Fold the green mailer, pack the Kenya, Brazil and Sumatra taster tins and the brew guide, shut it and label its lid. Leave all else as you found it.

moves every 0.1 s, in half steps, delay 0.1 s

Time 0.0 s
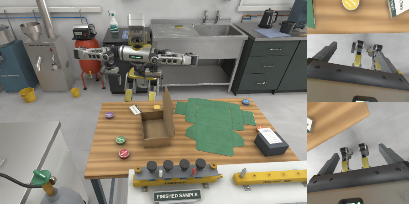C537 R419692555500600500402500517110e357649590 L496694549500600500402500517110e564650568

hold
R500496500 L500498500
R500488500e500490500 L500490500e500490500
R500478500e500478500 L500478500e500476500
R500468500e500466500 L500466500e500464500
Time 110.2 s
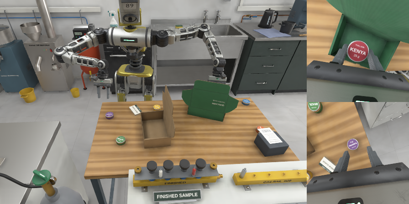C537 R415689503496593464401500510050e347631542 L600690515495593464401500513054e583607597

hold
hold
L495524474
L494550450
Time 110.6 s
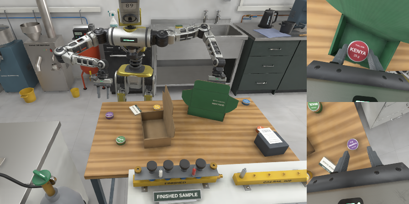C537 R414689503497593464401500510050e347631542 L599691514495593464401500513054e583608595

L493568443
L493572454500498500500
L496576473
L499578487
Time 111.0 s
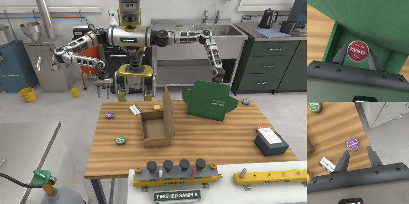C537 R415689503496593464401500510050e347631542 L598707504495593464401500513054e585614580

L501572496
L500560500
L500542500
L500528502
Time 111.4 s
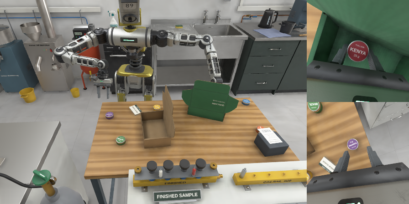C537 R415689503496593464401500510050e347631542 L598720503495593464401500513054e584619573

L502514500
hold
L500502500
hold
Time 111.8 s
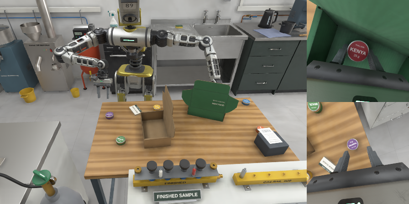C537 R414689503496593464401500510050e347631542 L598721503495593464401500513054e584619571

L500502500500500500511
hold
hold
hold
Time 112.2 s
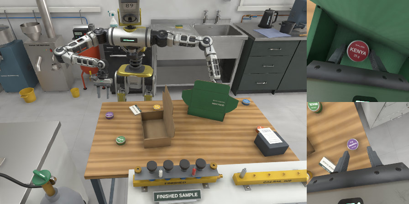C537 R415689503496593464401500510050e347631542 L598722503495593464401500513065e584620571

L500490500
L498446500
L496396501
L488372508
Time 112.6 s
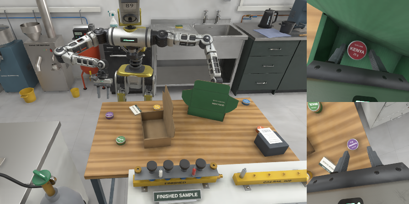C537 R415689503496593464401500510050e347631542 L598711503495593464401500513065e585615578

L477374514e498468577
L456384524
L438394532
L425398535
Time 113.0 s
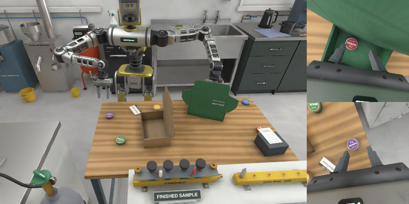C537 R415689503496593464401500510050e347631542 L589685508496593464401501512065e583608595

L420400530498502502500
L413404525
L408406518e489492532
L402412510498502502500e495502515
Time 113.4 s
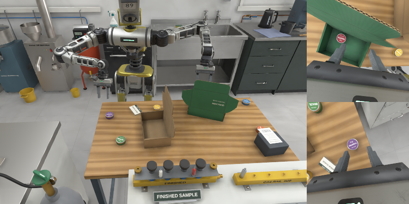C537 R415689503496593464401500510050e347631542 L572664513496593463401501513065e580604605

L395418503497502504500
L389428493497502504500
L385436482
L381450471498502502500
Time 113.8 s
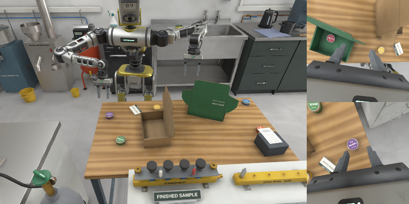C537 R415689503496593464401500510050e347631542 L549648512495592461401501514065e582605599

L379464462495502503500
L379478452495502503500
L381490444496502501500e482566312
L383506437496502501500e455560317
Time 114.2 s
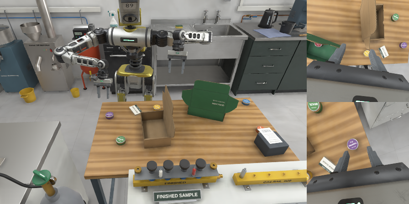C537 R415689503496593464401500510050e347631542 L524643503494591458401501515065e583616565

L385518433495502503500
L390530432496502501500
L394540431496502501500
L398550430496502501500
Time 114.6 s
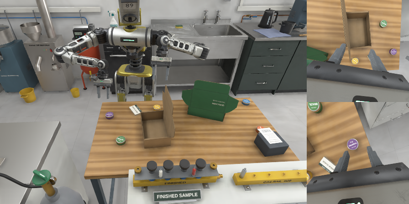C537 R415689503496593464401500510050e347631542 L500648488493589455401500516065e567626535

L404560431496502501500
L410568432496502501500
L414574433496502501500
L418580434496502501500
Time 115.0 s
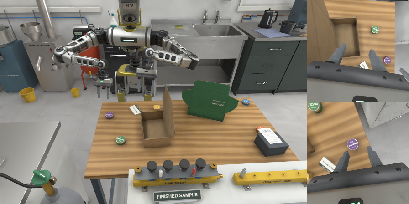C537 R415689503496593464401500510050e347631542 L481662473493588453401501516065e550634521

L421586436496502501500
L427592440e435536480
L430598442498502502500e434532484
L434602445496504501500
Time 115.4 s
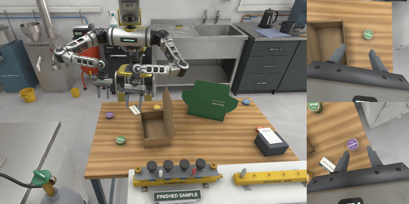C537 R415689503496593464401500510050e347631542 L464681460492587451401501517065e534642516

L437606448
L442610453498502502500
L449604461
L468568477
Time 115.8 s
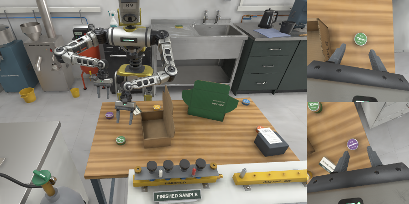C537 R415689503496593464401500510050e347631542 L452703450492586450402501518065e517650516

L489526492498502502500
hold
L504502499
L501506496500500500519
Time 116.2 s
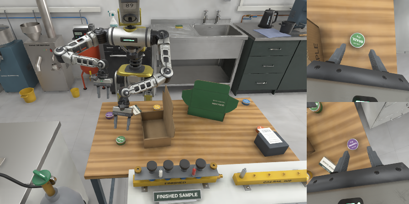C537 R415689503496593464401500510050e347631542 L450706449491586449402500519065e515651516

L500532482
L497560467
L496566462
L494556468
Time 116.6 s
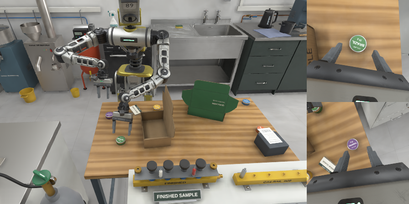C537 R414689503496593464401500510050e347631542 L450716444491586450402500518084e508653517

L497538477
L499526485
L500514492
hold
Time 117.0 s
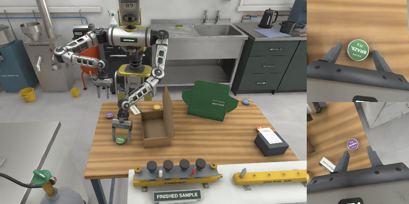C537 R415689503496593464401500510050e347631542 L449722440491586449402500518084e501654518

hold
hold
L500500500500500500468
hold
hold
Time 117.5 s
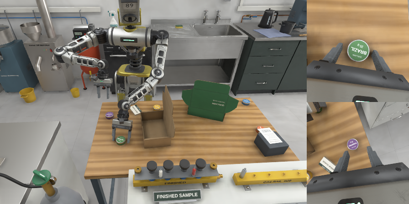C537 R415689503496593464401500510050e347631542 L449722440491586449402500519055e501654518

L500500500500500500496
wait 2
L502472502
L507424506e551474482
L520390512e572462476
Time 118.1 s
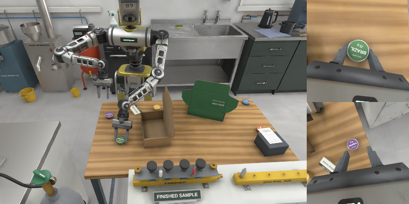C537 R414689503497593464401500510050e347631542 L449718440491586449402500518054e506652517

L535384526502498500500e583462483
L548390535504498501500
L553392538
L556398543502500498500
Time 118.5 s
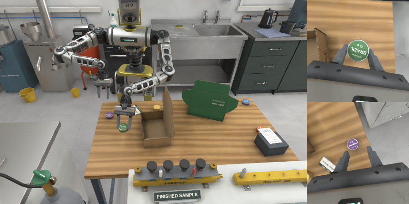C537 R415689503497593464401500510050e347631542 L457694446491586450402500518054e524644514

L560400547504500499500
L563404550504498499500e572460509
L567408553504498499500e571458513
L570414558e570460519
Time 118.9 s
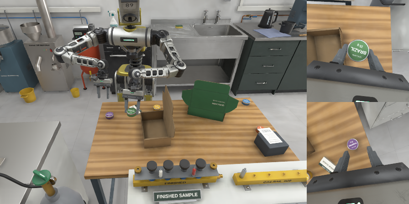C537 R415689503497593464401500510050e347631542 L470673456491587451401500517054e539637516

L573418560504498499500
L579426564506498499500
L582430566
L586438569504500499500
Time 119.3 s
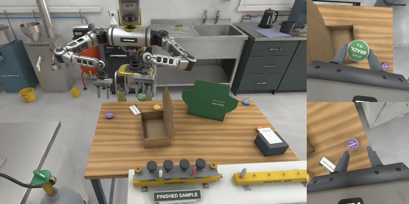C537 R414689503497593464401500510050e347631542 L486657469492588454401500516054e555630524

L590446570504498499500
L591456572506498499500
L595464573506498499500
L599476574506498499500
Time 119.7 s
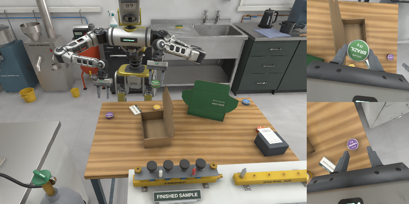C537 R415689503497593464401500510050e347631542 L505646484493590456401500515054e571624539

L603488573506498499500
L604502571
L604512569504500499500
L603526565504498499500e521434672
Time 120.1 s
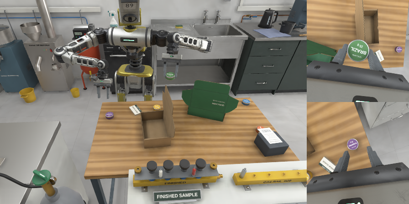C537 R415689503497593464401500510050e347631542 L526644500494591459401500514054e584614571

L602538558504498499500e498444657
L599552554504498499500e482452635
L596562547504498499500e475462609
L593572542
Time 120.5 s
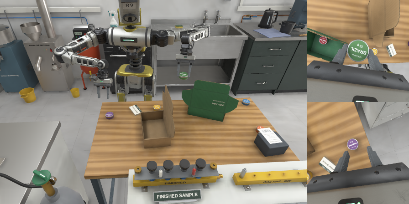C537 R415689503497593464401500510050e347631542 L548654512495592462401500513054e581603600

L589580535502500498500
L584586530502500498500
L581592523502498498500
L576596518502498498500
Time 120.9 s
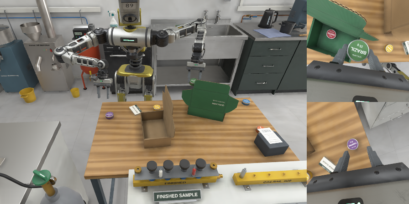C537 R415689503497593464401500510050e347631542 L566671519495593463401500513054e578600608

L570600515e510516480
L553578511502500498500e511516478
L525538505e506510489
hold
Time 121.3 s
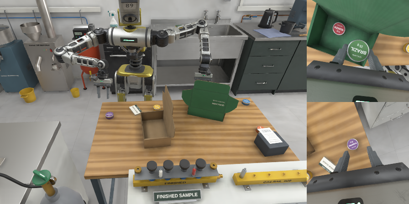C537 R415689503496593464401500510050e347631542 L579689522495593465401500513054e580603604

hold
hold
hold
L497524475
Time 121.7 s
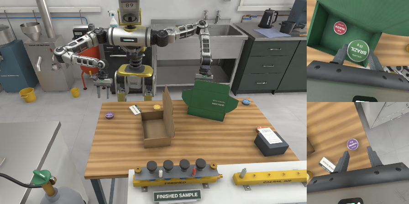C537 R415689503496593464401500510050e347631542 L579690522496593465401500513054e580603604

L492550449
L492566441
L494568450
L496574471
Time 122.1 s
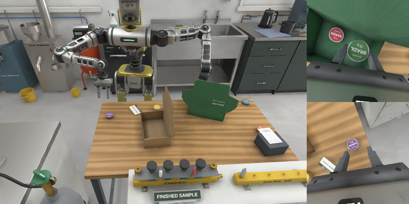C537 R415689503496593464401500510050e347631542 L578702511496594465401500513054e584609589

L499580487
L500572498
L500558500
L500542500
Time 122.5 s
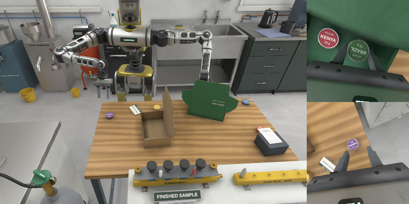C537 R415689503496593464401500510050e347631542 L578717509496593465401500513054e585614579

L500530502
L500514500
hold
hold
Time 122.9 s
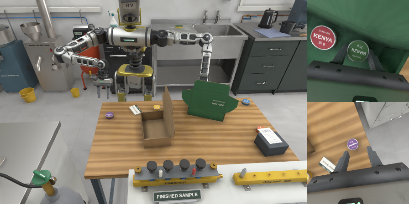C537 R414689503496593464401500510050e347631542 L577721509496593464401500512054e585616577

L500502502500500500511
hold
R494496499 L502492500
R459474489 L500446498
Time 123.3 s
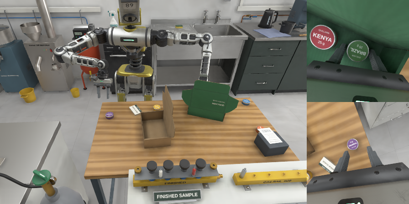C537 R414689503496593464401500510050e347630543 L578721510496593464401500512065e585616577

R423450478 L498398500
R405436474 L493372503e496464577
R403436474 L489372506e492472578
R403436474 L478376510
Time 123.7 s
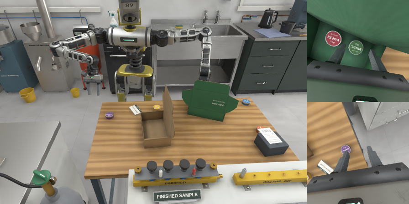C537 R396677498497593464401500510050e336622555 L576697510496593464401501512065e584609591

R409442475 L464380515
R444464484 L452382514
R481488494 L445386511
L438392505e495502515
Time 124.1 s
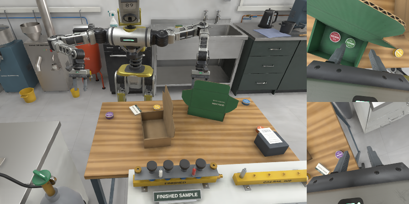C537 R384669495497593464401501510050e332619563 L567671513496593464401501512065e581604602

L426396501
R500500500 L413404496500502502500
L402416490
L393432484502502502500
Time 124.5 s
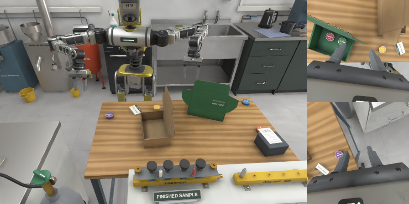C537 R384668495496593464401500510050e332619562 L550651513496593464401501513065e583606597

L386448478
L381464475500502500500
L377480472500502500500
L376494470e458546320
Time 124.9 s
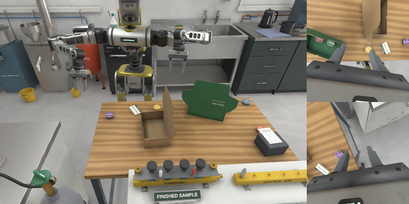C537 R384668495496593464401500510050e332619562 L525643508495593465401501514065e583615566

L374508469500502502500e435538333
L375520472e422528355
L377530474e412516375
L378538476500502500500e410510393
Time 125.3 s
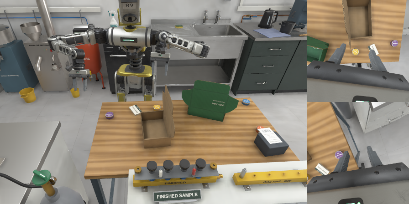C537 R384668495496593464401500510050e332619562 L499646502495593465401500515065e567621534

Re500496500 L382548479e404512410
L386556480500502502500e407502429
L387562482500502502500e408510442
L391568485e404526451
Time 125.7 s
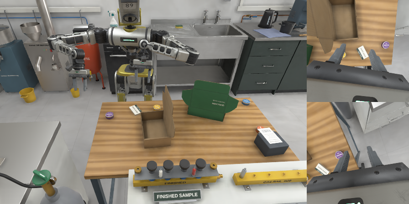C537 R384668495496593464401500510050e332618562 L474657497495593465401501516065e547623517

L392574490e408536460
L397578495500504502500
R500498500500498500500 L400580499
L403584504
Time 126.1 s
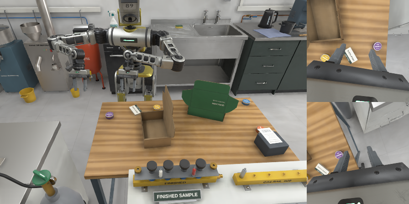C537 R384669495496593464400500510050e332618562 L452673496495593464401501517065e526631510

L406590509
L411594514
L414596519
L417596525
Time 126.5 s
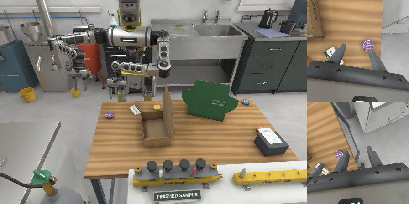C537 R384668495497593464400500510050e332618562 L432693499495593464401501517065e507641512

L427592528
L455560519
L484524507502502502500
hold
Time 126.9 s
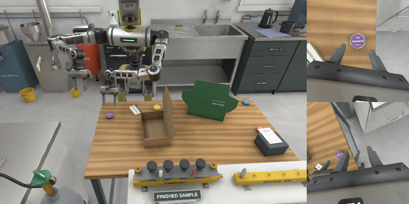C537 R384669495497593464400500510050e332618562 L422705502494593464402500518065e497648516

hold
hold
hold
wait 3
L499534487500500500519
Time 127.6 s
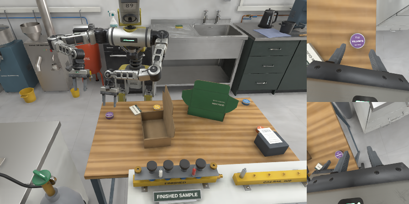C537 R384669495497593464400500510050e332618563 L422705502493593465402500518065e498648516

L497568477
L497574475
L496558479
L497542485
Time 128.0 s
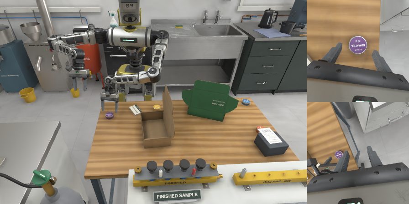C537 R384669495497593464400500510050e332618563 L422717498493593465402500518084e496654519

L498528489
L499514496
L500504498
hold
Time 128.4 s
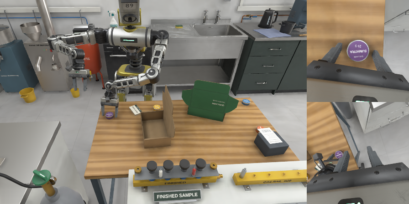C537 R384668495497593464400500510050e332618563 L421723496493593465402500518084e495655520

hold
L500500500500500500467
hold
hold
hold
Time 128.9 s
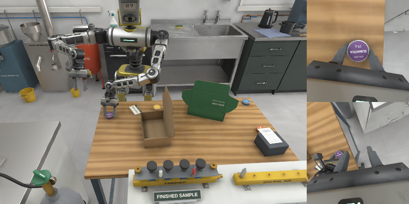C537 R384669495497593464400500510050e332618563 L421723496493593465402500518055e495655520

L506474499
L521426496500500500495e528464473
R500498500 L549400492e556450465
L580406488e584454469
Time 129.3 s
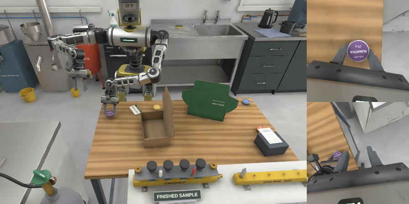C537 R384668495497593464400500510050e332618563 L424713496493593465402499518055e502649516

R500500500 L599420488500502498500e601460478
L604424489e605460487
L606422494e605456497
L605422496e605454506
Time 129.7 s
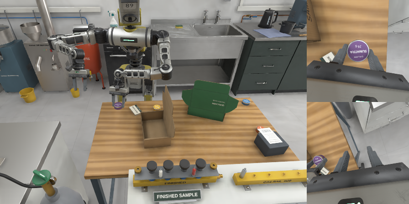C537 R383668495497593464400500510050e332618563 L445695493493593465402500519055e524640513

L606424500500502500500e607452516
L605426504
L607424506500502498500
L609426508
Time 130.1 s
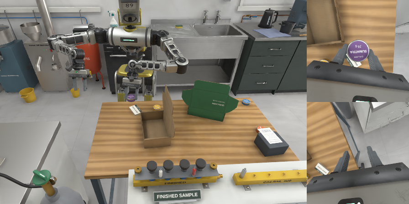C537 R384668495497593464400500510050e332618563 L467679494492593464402499520055e546631518

L610430513500502498500
L611434517502504498500
L612438520
L614442522500502500500
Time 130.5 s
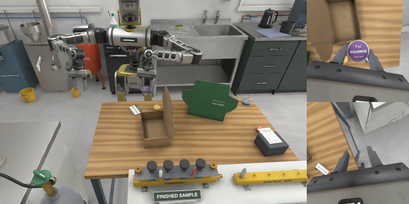C537 R384668495497593464400500510050e332618563 L490664497492593465403500523055e567622533

L617448527500502500500
L618454531500502500500
L620464533500502498500
L621476538500504498500
